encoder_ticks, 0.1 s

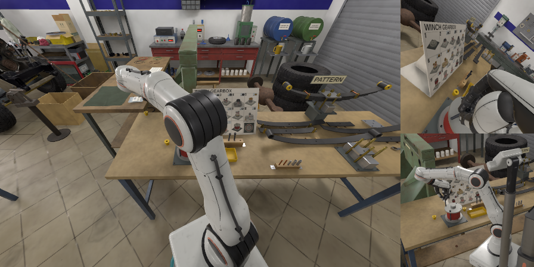R joints -15 20 82 -80 129 77, 575 -4 193, -4 -7 -100, -33 -94 8, 0, tips 22 59 175, 33 74 177, 8 74 177, -15 61 79, -31 59 72. Torso joints 438. Base. Camera 16 122 650, 66 -31 -69, -42 -91 0
1880,2275,2976,1136,3519,2921,0,22,59,175,33,74,177,8,74,177,-15,61,79,-31,59,72,438,0,0,2048

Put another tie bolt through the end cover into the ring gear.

1895,2279,2969,1158,3510,2907,0,22,61,174,33,72,176,8,73,176,-15,62,79,-30,59,72,438,0,0,2048
